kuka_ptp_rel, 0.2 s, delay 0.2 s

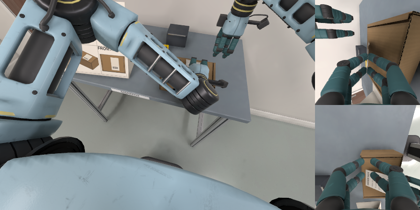R joints 100 17 -86 55 -86 101 39, 588 -122 979, 0 0 -100, -100 0 0, 12, tips 19 -14 131, 19 14 131, -19 14 131, -19 -14 131. L joints 114 3 -115 115 -139 89 -58, 501 -39 954, 91 1 -41, -41 0 -91, 0, tips 19 7 130, 19 -5 131, -19 -8 131, -19 4 131. Torso joints 602. Base. Head 14 60. Camera 119 15 1285, 48 13 -87, 25 -97 0

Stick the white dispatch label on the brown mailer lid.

R: GRIP(11.3)
L: PTP_REL {A1 -0.27, A2 0.84, A3 0.66, A4 -0.34, A5 1.70, A6 -1.37, A7 -1.49}
L: GRIP(0.3)
